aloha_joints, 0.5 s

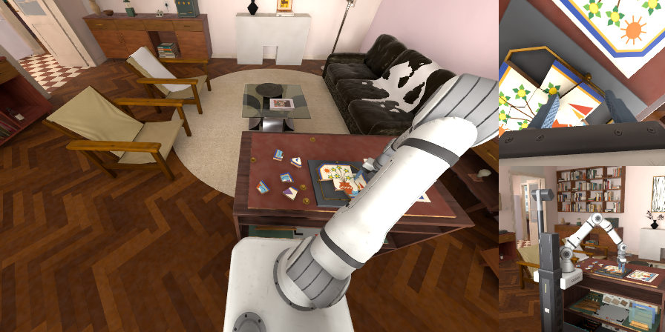R joints 43 38 105 0 37 2, 446 -362 874, 0 0 -100, -71 -70 0, 72. Torso joints 505. Base. Head 3 52. Camera -1 154 1530, 62 3 -78, 5 -100 0
[0.754, 0.657, 1.832, 0.002, 0.653, 0.035, 0.65, 0.505, 0.000, 0.000, 0.000, 0.052, 0.900]

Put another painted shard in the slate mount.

[0.753, 0.659, 1.833, -0.002, 0.647, 0.041, 0.79, 0.505, 0.000, 0.000, 0.000, 0.052, 0.899]
